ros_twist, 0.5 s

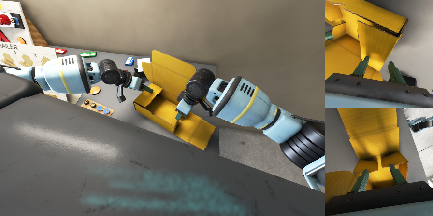R 440 57 79, 5 18 -98, -97 23 0, 59. L 499 258 85, 45 -44 -78, 23 90 -37, 55. Base. Head 21 56. Camera 110 25 586, 52 20 -83, 35 -94 0

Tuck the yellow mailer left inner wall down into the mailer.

right_twist: {linear: {x: 0.000, y: 0.000, z: 0.000}, angular: {x: 0.00, y: 0.00, z: 0.00}}
right_gripper: {position: 0.061}
left_twist: {linear: {x: -0.005, y: -0.019, z: -0.007}, angular: {x: 0.18, y: -0.04, z: -0.01}}
left_gripper: {position: 0.055}
cmd_vel: {linear: {x: 0.000, y: 0.000}, angular: {z: 0.000}}
head: {pan: 0.00, tilt: 0.00}
